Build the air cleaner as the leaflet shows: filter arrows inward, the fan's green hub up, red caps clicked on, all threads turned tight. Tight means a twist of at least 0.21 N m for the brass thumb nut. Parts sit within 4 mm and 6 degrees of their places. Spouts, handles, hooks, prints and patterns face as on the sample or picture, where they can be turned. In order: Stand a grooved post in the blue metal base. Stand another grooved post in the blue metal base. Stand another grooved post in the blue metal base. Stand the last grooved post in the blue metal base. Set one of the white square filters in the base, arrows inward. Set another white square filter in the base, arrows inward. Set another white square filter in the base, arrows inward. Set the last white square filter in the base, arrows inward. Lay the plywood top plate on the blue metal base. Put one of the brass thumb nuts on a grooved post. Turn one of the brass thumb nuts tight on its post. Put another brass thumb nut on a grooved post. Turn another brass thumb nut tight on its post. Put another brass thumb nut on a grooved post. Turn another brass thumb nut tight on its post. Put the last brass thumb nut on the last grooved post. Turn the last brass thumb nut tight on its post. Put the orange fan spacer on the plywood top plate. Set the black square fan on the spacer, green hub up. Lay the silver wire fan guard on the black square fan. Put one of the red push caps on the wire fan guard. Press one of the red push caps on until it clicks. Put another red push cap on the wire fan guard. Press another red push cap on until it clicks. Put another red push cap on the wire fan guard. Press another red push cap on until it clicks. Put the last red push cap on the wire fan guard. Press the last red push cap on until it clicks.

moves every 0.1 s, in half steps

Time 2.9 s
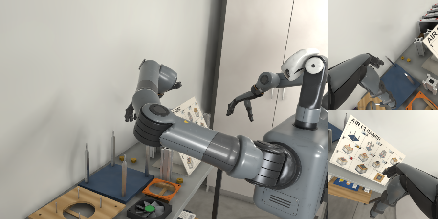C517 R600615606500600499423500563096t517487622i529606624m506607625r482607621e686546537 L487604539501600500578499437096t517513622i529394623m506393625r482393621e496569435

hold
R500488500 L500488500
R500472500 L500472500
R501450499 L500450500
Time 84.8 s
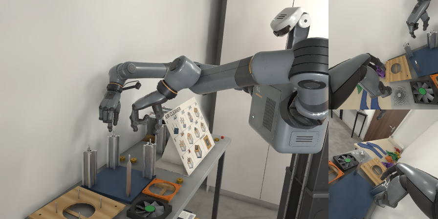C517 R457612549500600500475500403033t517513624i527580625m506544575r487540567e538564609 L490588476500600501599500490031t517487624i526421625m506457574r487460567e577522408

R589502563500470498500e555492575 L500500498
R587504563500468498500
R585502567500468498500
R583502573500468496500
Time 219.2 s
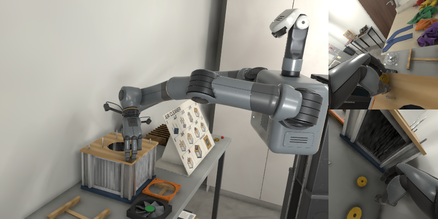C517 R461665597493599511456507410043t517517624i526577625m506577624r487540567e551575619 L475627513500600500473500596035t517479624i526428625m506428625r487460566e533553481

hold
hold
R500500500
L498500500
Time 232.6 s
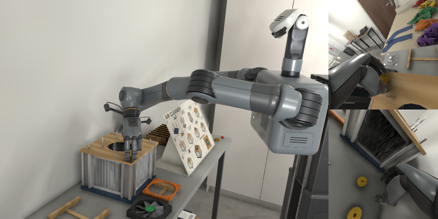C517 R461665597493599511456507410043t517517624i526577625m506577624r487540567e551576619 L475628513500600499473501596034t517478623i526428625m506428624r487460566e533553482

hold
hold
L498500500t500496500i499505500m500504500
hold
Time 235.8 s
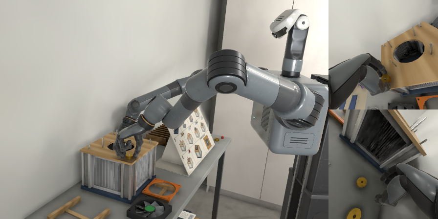C517 R461665597493599511456507410043t517517624i526577625m506577624r487540567e551576619 L475627512501600500600499490027t518476624i525434625m506432625r487458557e540534441

L498496504498390500500t499504500i501494500r500501505
L498498504500390500500t499504500e476512593
L498502502500390498500t499502500r500501505
L498502500498390498500t500499500r500501506
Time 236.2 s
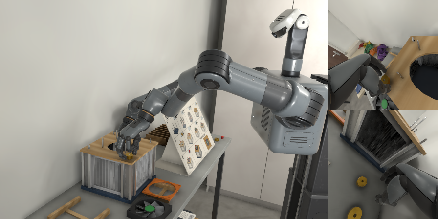C517 R461665597493599511456507410043t517517624i526577625m506577624r487540567e551575619 L474627513500600501568499574036t517480624i526428625m506428625r487459562e535536459

L500504500498388498500t500498500i500500499e488544587
L502504502500390500500
L502504504500390500500
L502506502500398498500
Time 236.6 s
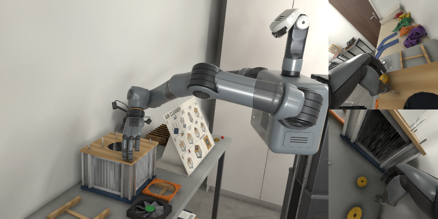C517 R461665597493599511456507410043t517517624i526577625m506577624r487540567e551575619 L475627513500600500491500600034t517478624i526428624m506428625r487460566e532547476

L502504500500436498500
hold
hold
hold
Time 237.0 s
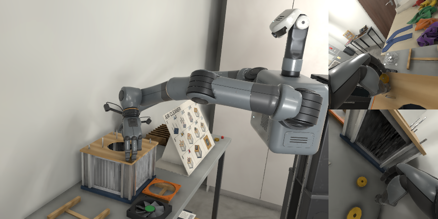C517 R461665597493599511456507410043t517517624i526577625m506577624r487540567e551575619 L475628513501600500473500596034t517478624i526428624m506428625r487460566e533553481

hold
hold
Lt500495500i500504500m500505500
hold
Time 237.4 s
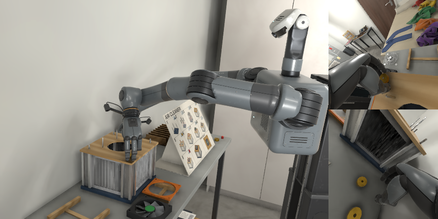C517 R461665597493599511456507410043t517517624i526577625m506577624r487540567e551575619 L475628513500600500474500596030t517476624i526430624m506430625r487460566e533553481

L500500498500502500500t500495500m500505500
Lt500495500i500504500m500505500
L500500500500502500500i500504500m500501500
L500500502500510500500t500501500e500490500
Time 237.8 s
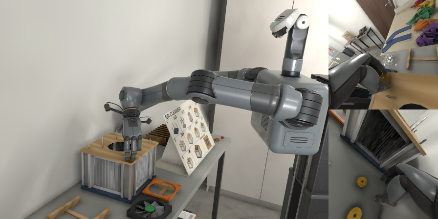C517 R461665597493599511456507410043t517517624i526577625m506577624r487540567e551575619 L475628513500600500476500597023t517473624i525434624m506433625r487460566e533553481

L500500500500544500500i500504500m500499499e500464478
L500500500500582500500t500496499i500501500m500503499
L500498500500602500500t500491498i500502499m500505498r500500499
L502498500500608500500t500486497i500503499m500507499r500500497
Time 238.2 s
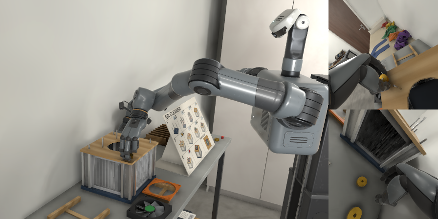C517 R461665597493599511456507410043t517517624i526577625m506577624r487540567e551575619 L474628513501600499527500596023t518474624i525435625m506433624r487460566e533544472

L502498498500610500500t500486496i500504498m500506498e511448423
L502498496502610500500i500504499m500506498r500500497
R500500498 L501498494502608500500r500500497e520466410
L499498494502608502500m500506498
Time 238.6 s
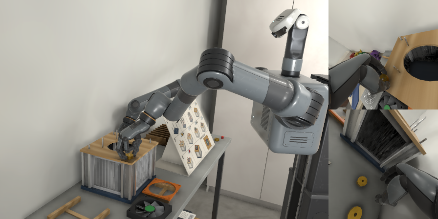C517 R461665597493599511456507410043t517517624i526577625m506577624r487540567e551576619 L475628514501600499593499536022t518472623i525435624m506434625r487460562e536535455

L499498492500608502500r500500497e524490413
L497498492500608500500e525494423
L495498492500610500500t499487497r500499497e523494442
L495498490502602500500e517482472
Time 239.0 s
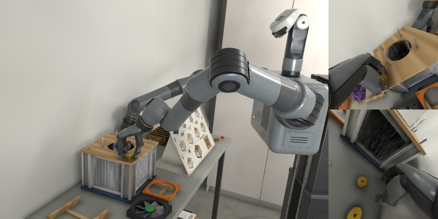C517 R461665597493599511456507410043t517517624i526577625m506577624r487540567e551576619 L476628513501600499590499456022t518472623i525435624m506433625r487459559e540533439

R500500498 L493498491502562500500
L491498493502520502500t498488497m500507498r500499499
R500500502 L491498495
R500500500 L489498495500498500500
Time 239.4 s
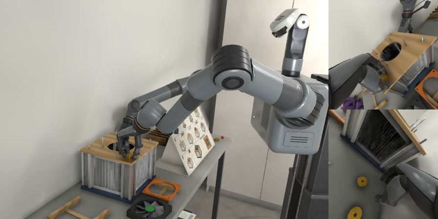C517 R461665597493599511456507410043t517517624i526577625m506577624r487540567e551575619 L476628513500600500580500440022t518472624i525435624m506433625r487458557e542531438

Lr500499499
hold
Lt499491497i500503499m500505498
L491496495500496500500t499497500i500501500m500502500
L491496495500488500500t500501500i500499500m500499500r500501501
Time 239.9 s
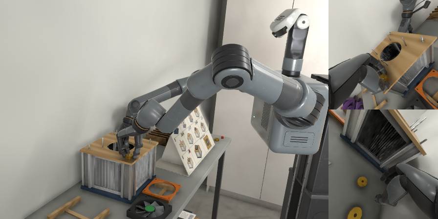C517 R461665597493599511456507410043t517517624i526577625m506577624r487540567e551575619 L476628513501600500580499440022t518473624i525435624m506433625r486457557e542530439

L491496495500452500500t500501500i500498500m500499500
L493496495500412500500t500501500i500498500m500498500e489520509
L494494499500394502500t500502500i500497500m500497500
L496494502498390502500t500505500i500495500m500495500r500500501e478500568
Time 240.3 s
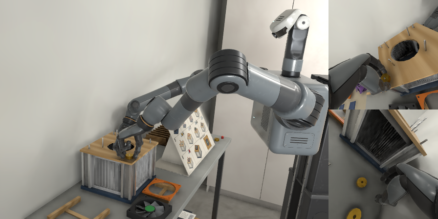C517 R461665596493599511456507410043t517517624i526577625m506577624r487540567e551576619 L475627512501600500600499490028t518476624i525432624m506431625r487458558e539534441

L498496502498388500500t499504499r500501505
L498498504498390500500t499503499m500498500r500501505e476512591
L498502502500390500500t499500499r500501506
L498502500500388500500r500500505e482534592
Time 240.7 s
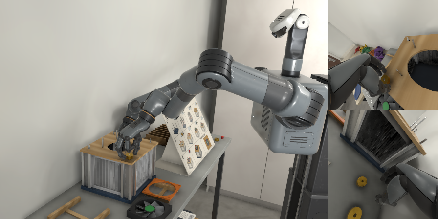C517 R461665597493599511456507410043t517517624i526577625m506577624r487540567e551575619 L474627513500600501575499566035t517479623i526428624m506428625r487460563e535536459

L500504500498388500500
L500504502498390500500r500500502
L500504502500390498500e495562579
L502504500500398498500t500500501
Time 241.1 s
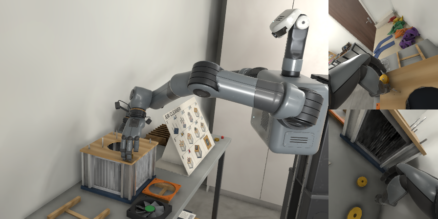C517 R461665597493599511456507410043t517517624i526577625m506577624r487540567e551575619 L474628513500600500501500600035t517479623i526428624m506428625r487460566e532547476

L502502500500436498500
hold
hold
hold
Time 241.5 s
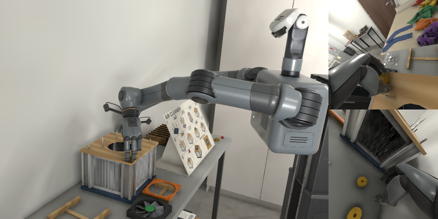C517 R461665597493599511456507410043t517517624i526577625m506577624r487540567e551575619 L475628513501600500473500596035t517479624i526428624m506428625r487460566e533553482

hold
L500500500
Lt500494500i500504501m500506500
L500500500
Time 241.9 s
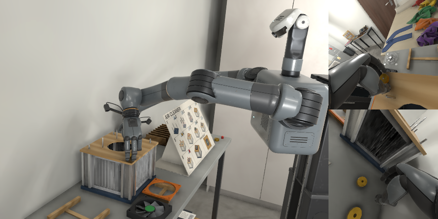C517 R461665597493599511456507410043t517517624i526577625m506577624r487540567e551575619 L475628513501600500473500596033t517478624i526428625m506429625r487460566e533553482

L500500500500502502500t500494500i500505500m500506500
Lt500495500i499507500m500506500
L500500500500502500500t500500499i499507499m500501499
L500500500i499506499m500500499
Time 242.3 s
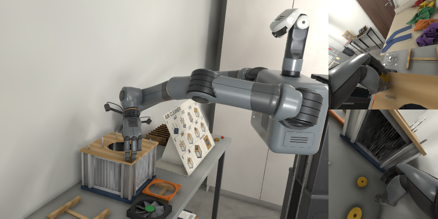C517 R461665597493599511456507410043t517517624i526577625m506577624r487540567e551575619 L475628513500600500474500597024t517474624i525434625m506434626r487460566e533553481

L500500502500526500500t500494498i500502499m500504498
L500500502500566500500t500488498i500503499m500506499r500500498e498456462
L500498500500594500500i500504499m500507499r500500497
L502498500500606500500t501488498i500505499m500507498
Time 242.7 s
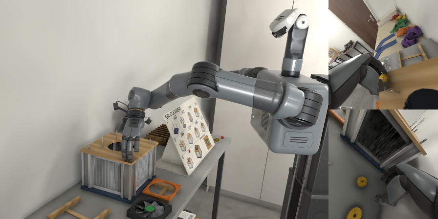C517 R461665597493599511456507410043t517517624i526577625m506577624r487540567e551576619 L474628513501600500507500600022t517473624i525435625m506434625r487460565e533545474

L502500498500608500500t501487497i500506498m500507497r500500497e509446425
L500500498500610500500m500508497r500500497
L500498496500610500500m500507497e518462414
L499498494502608500500r500500497
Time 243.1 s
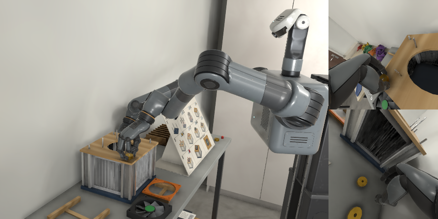C517 R461665597493599511456507410043t517517624i526577625m506577624r487540567e551576619 L475628513501600499584500554021t517473624i525436624m506435625r487460561e535535457

L499498494502608500500e522486412
R500498498 L497498494502608502500
L497498492502608502500m500506498r500499498e524496431
R500500498 L497500492500608500500e521486462
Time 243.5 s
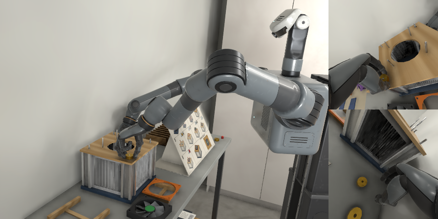C517 R461665597493599511456507410043t517517624i526577625m506577624r487540567e551575619 L475628513501600500597499475021t518473624i525435624m506435625r487459559e540533440

L493498493500584500500e513480491
L493498495502540502500r500499498e506488499
hold
hold
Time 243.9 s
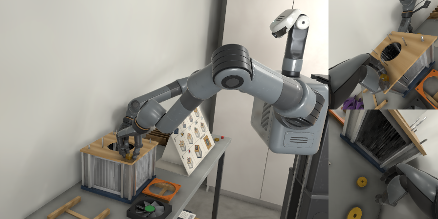C517 R461665597493599511456507410043t517517624i526577625m506577624r487540567e551576619 L476628513500600500580500440021t518472624i525435624m506434625r487458557e542531439

R500500500 L491498495500496500500t499490497i500504499m500505498r500499500
L492496497500488500500t500497499i500501499m500502499r500500501
L494496497500450500500t500501500i500499500m500499500
L494494497500412500500t500501500i500498500e489518507
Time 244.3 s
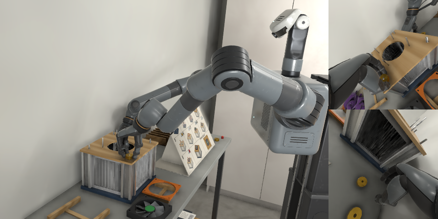C517 R461665597493599511456507410043t517517624i526577625m506577624r487540567e551576619 L475628513501600500588499453023t518474624i525435624m506434625r487458557e541533438

L494494497500394500500t500502500i500498500m500498500
L496496500500390502500t500502500i500498500m500497500e478500568
L498498502498390500500t500504500i500495500m500494500r500501501
L498498504498390500500t500504500r500501505e476512591
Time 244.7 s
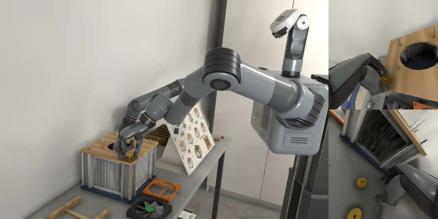C517 R461665597493599511456507410043t517517624i526577625m506577624r487540567e551576619 L475627512501600500595499531030t517478624i525431624m506430625r487458557e537534450

L498502502498390500500r500501505
L498502500498390500500t500500499r500501506e482534592
L500504500500388500500r500501505
L502504502500388500500m500501500
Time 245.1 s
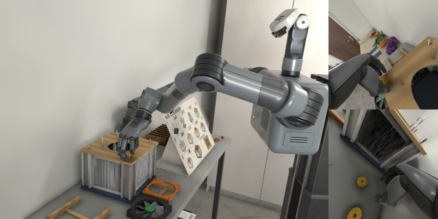C517 R461665597493599511456507410043t517517624i526577625m506577624r487540567e551575619 L474627513500600500541500591035t518479623i526428624m506427625r487460564e533541468

L502506502500390498500t499500500e495562581
L500504500500398498500r500500501
L502502500500438498500
L502502500500478500500
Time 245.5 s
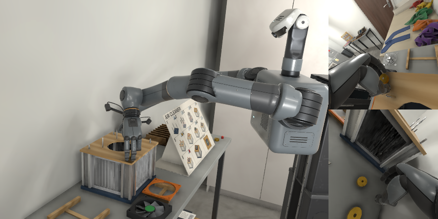C517 R461665597493599511456507410043t517517624i526577625m506577624r487540567e551575619 L475628513501600500474500597035t517479623i526428624m506428625r487460566e533552481

hold
hold
hold
hold
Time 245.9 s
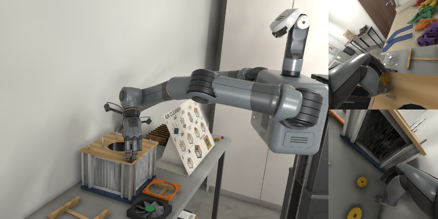C517 R461665597493599511456507410043t517517624i526577625m506577624r487540567e551575619 L475628513500600500473500596035t517479623i526428624m506428625r487460566e533553482

L498500500500502500500t500496500i500504500m500506499
hold
L500498498500502500500t500496500i500504500m500506500
Lt500496500i500504500m500499500
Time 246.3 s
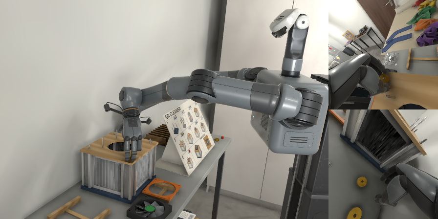C517 R461665597493599511456507410043t517517624i526577625m506577624r487540567e551576619 L474628513500600500474500597027t517475623i525432624m506433625r487460566e533553482

L500500500500502500500i500504500m500499500
L500500502500510500500t500496500i500504500
L500500500500546500500t500501500i500505500
L500500500500582500500t500498500i500501500m500502500e499448450
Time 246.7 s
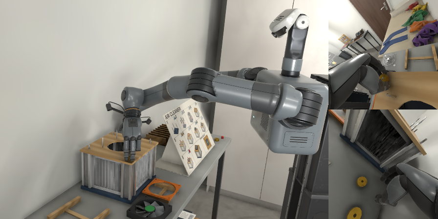C517 R461665597493599511456507410043t517517624i526577625m506577624r487540567e551576619 L474628513500600500489500599024t517473624i525434625m506431625r487460566e532550479

L502500500500602500500t500495499i500503499m500504499r500500498
L504498500500608500500t500489497i500504498m500506498r500500497e507442429
L504498498500610500500t500488497
L502500498500608500500t500488497i500505499m500505498r500500497e514458416
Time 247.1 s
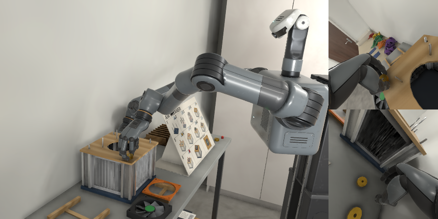C517 R461665597493599511456507410043t517517624i526577625m506577624r487540567e551576620 L474628513501600499563500577021t518472623i525437624m506433624r487460564e534538464

L502498496500608500500r500500497
L499498492502608500500e522478410
L499498492502608500500r500500497e526488411
L497498492500610500500t499489497m500505499e525496421
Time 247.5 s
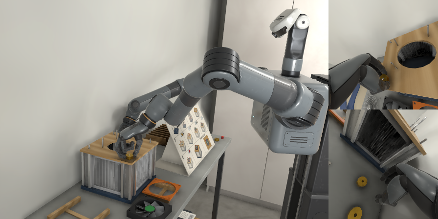C517 R461665597493599511456507410043t517517624i526577625m506577624r487540567e551576619 L475628513501600499600499506020t518472623i525437624m506434624r487460561e538533446

L495500492500610500500e522496440
L495500490502600500500t498489497r500499498e518482474
R500500498 L493498491502562502500
L491498493502522502500
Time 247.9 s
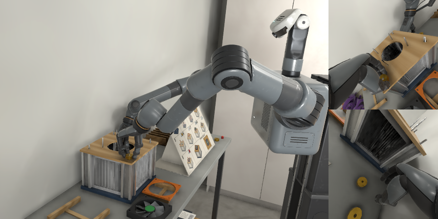C517 R461665597493599511456507410043t517517624i526577625m506577624r487540567e551576619 L476628513500600499581499441020t518472623i525436624m506434625r487459558e542531439

Lr500499499
R500500500 L491498495
Lt498492498i500504499m500504499
L491498495500496500500t499497500i500501500m500501500
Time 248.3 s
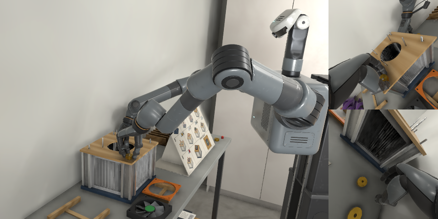C517 R461665597493599511456507410043t517517624i526577625m506577624r487540567e551576619 L476628513500600500580500440020t518472623i525437624m506434625r487458557e542531439

L491496495500486500500t500501500i500499500m500499500r500501501
L491496495500450500500t500501500i500499500m500499500e496514496
L493496495500412500500t500501500i500498500m500498500e489514511
L496496496500394500500t500502500i500498500m500497500
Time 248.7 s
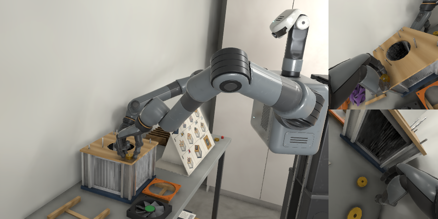C517 R461665597493599511456507410043t517517624i526577625m506577624r487540567e551576620 L475628512501600500596499471026t518475624i525434625m506432625r487459558e541533439

L496496500500392500500t500504500i501494500m500495500r500500501e476506564
L498496504498390500500t500504500m500497500r500501504
L498498504498390500500t500503499r500501506e478510592
L498502502498390500500t499501500r500501506
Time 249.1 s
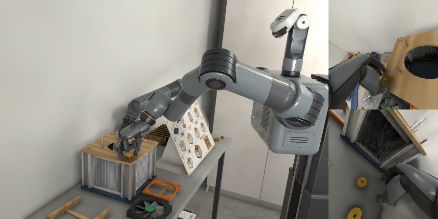C517 R461665597493599511456507410043t517517624i526577625m506577624r487540567e551576619 L475627512501600501591499541034t518479624i526428625m506428625r487460560e536535454

L498502500498390500500r500500505
L502504500500390498500t499499500e486544586
L502504502500390498500
L500504502500390500500
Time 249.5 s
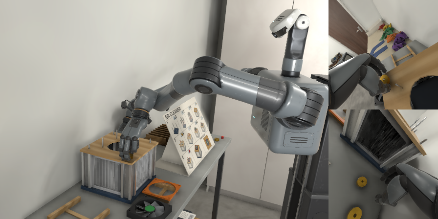C517 R461665597493599511456507410043t517517624i526577625m506577624r487540567e551575620 L474627512500600500532500595035t517479624i526428625m506428625r487460566e533544472

L500506502500398498500
L502504500500436498500
L502502500
hold
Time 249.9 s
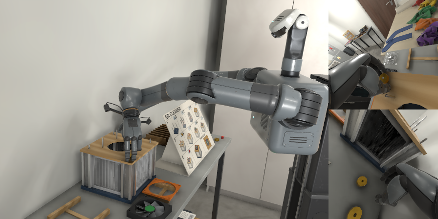C517 R461665597493599511456507410043t517517624i526577625m506577624r487540567e551576620 L475628513501600500473500596034t517478624i526428625m506428625r487460566e533553481

hold
L500500500500500500500
L500500500
L500500500t500495500i499506500m500506500
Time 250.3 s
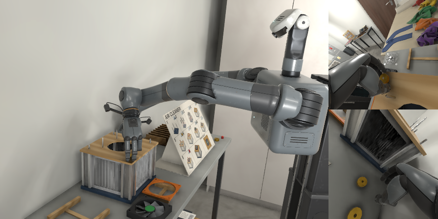C517 R461665597493599511456507410043t517517624i526577625m506577624r487540567e551576620 L475628513501600500473500596034t517478624i526428625m506428625r487460566e533553481

hold
L500498500500502500500i499506500m500506500
Lt500496500i499507499m500501499
L500500500500502500500t500496500i499506500m500500499
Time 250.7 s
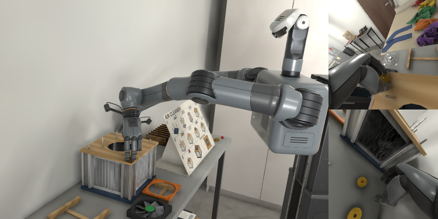C517 R461665597493599511456507410043t517517624i526577625m506577624r487540567e551576620 L475628513501600500474500597024t517474624i525434625m506432625r487460566e533553481

L500500500500502500500t500501500i500502500m500503499
L500500502500526500500t501496499i500503499m500505499r500500499e501476490
L500500502500566500500t501492498i500505498m500507498r500500497
L500498500500596502500t501489497i500506498m500507498
